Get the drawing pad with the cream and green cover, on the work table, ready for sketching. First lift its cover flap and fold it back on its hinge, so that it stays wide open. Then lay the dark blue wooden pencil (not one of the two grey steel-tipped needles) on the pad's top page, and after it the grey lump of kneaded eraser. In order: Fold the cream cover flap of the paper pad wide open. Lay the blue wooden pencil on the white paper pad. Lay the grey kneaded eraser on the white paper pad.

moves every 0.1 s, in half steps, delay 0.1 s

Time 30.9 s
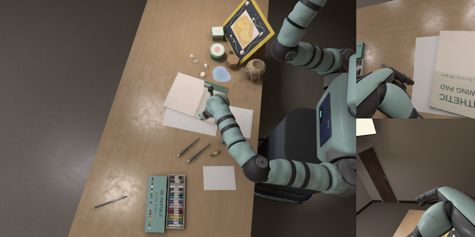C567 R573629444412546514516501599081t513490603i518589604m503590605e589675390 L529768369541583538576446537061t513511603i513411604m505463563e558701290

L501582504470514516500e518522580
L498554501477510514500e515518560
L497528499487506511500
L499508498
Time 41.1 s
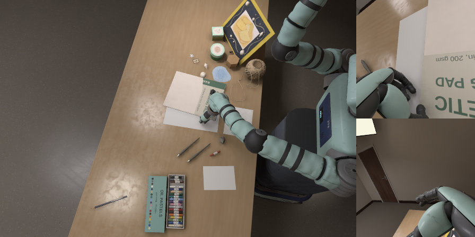C567 R573629444412546514516501599081t513490603i518589604m503590605e589676390 L531800376532593516582464544014t514479591i514442592m505463562e566717318

L507500508
L506498506
L506496506
L504496507
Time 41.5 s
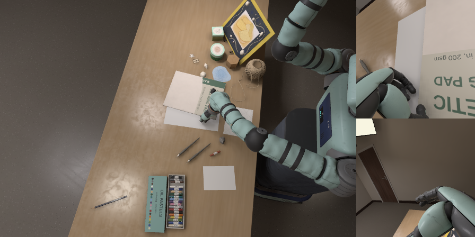C567 R573629444412546514516501599081t513490603i518589604m503590605e589676390 L532800378532593516582464544014t514479591i514442591m505463562e567718320

L504496505
L506494504i500501500
L506492504506494500500
L503490503513488500500
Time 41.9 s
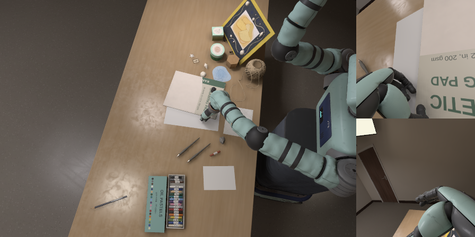C567 R573629444412546514516501599081t513490603i518589604m503590605e589676390 L533800380532593516582464544014t514479591i514442592m505463562e568719321

L500488500522484495500
L500488500531482492500
L501488497535482491500
L501486497534484489500
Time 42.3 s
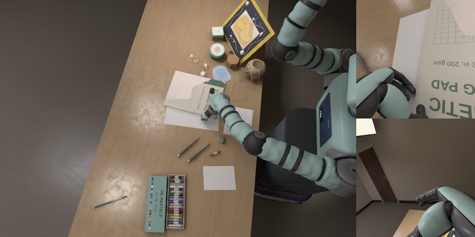C567 R573629445412546514516501599081t513490603i518589604m503590605e589676390 L533798381532588534576454547014t514479591i514442592m505463562e564718314

L501486497534484487500
L501486497534484487500
L501488497536486486500i500500499
L501490497536486486500
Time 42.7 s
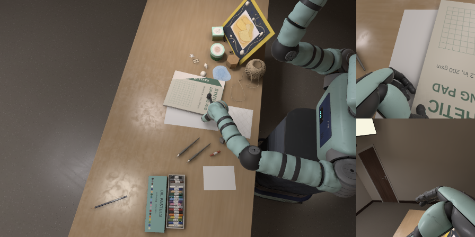C567 R573629444412546514516501599081t513490603i518589604m503590605e589676390 L533795382533573559565437542014t514479591i514442592m505463562e560720302

L499488496536488486500
L499488496536490486500
L501490497535490484500
L503490497535492484500
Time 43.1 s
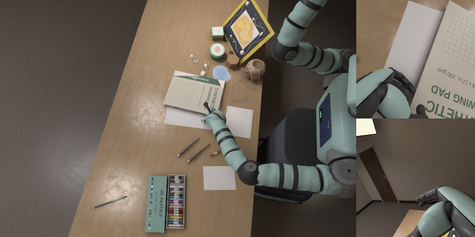C567 R573629444412546514516501599081t513490603i518589604m503590605e589676390 L532793383534551579554421528014t514479591i514442591m505463562e559727290

L503488497537492484500
L501490497537494484500
L502490499535496484500
L502490499534496483500i500501501
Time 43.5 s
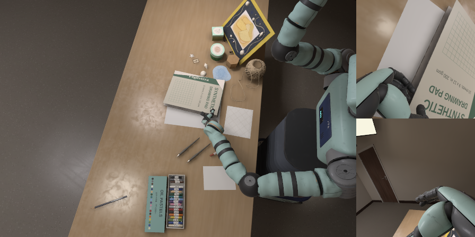C567 R573629444412546514516501599081t513490603i518589604m503590605e589676390 L532790383533524591543410508014t514479591i514442591m505463562e561738281

L502492499534498483500
L502492499535498484500
L501492504533498491500
L499492511530498501500
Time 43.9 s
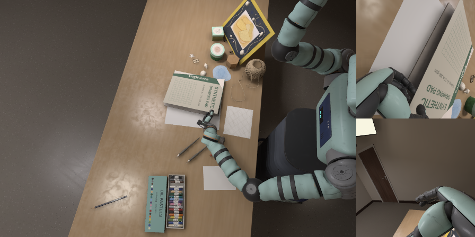C567 R573629444412546514516501599081t513490603i518589604m503590605e589676390 L532788383533496594531406485014t514479591i514442592m505463562e567750278

L494492513523498512500
L488492514514496518500
L482488514509496522500
L479484513506494525500i500500499
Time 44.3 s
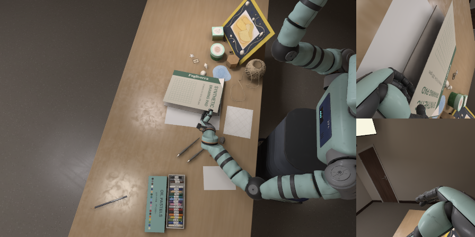C567 R573629444412546514516501599081t513490603i518589604m503590605e589676390 L530786385532482593537412470014t514479591i514442592m505463562e571757281

L477478514503494528500
L475472512499496530500
L484478507499496521500
hold
